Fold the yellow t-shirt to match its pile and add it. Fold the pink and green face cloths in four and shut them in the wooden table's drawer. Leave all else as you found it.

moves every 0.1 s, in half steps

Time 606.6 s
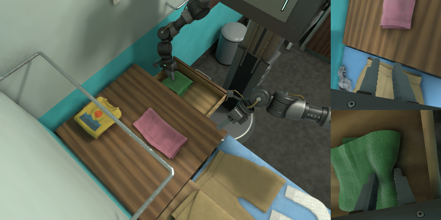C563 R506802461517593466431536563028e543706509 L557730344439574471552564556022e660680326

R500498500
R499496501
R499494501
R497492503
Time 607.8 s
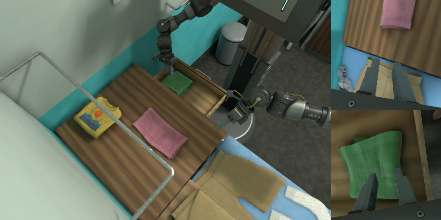C563 R505788462513594470430530565028e547705514 L557730344439574471552564556022e660680326

R516448485505500506500e533502497
R521452478505500506500e532502493
R526460472505500506500e521500500
R535466461504500504500e515500502
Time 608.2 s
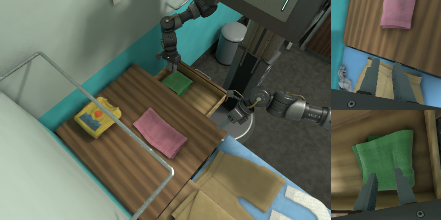C563 R510778457508596473429524566028e553705513 L557730344439574471552564556022e660680326

R542468451504500504500e510500502
R551472440503500503500e512502492
R553478439503500503500e522506480
R535486458
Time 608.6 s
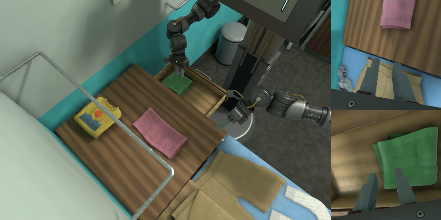C563 R520773445506597476428521566028e557706511 L557730344439574471552564556022e660680326

R514494482
hold
hold
hold
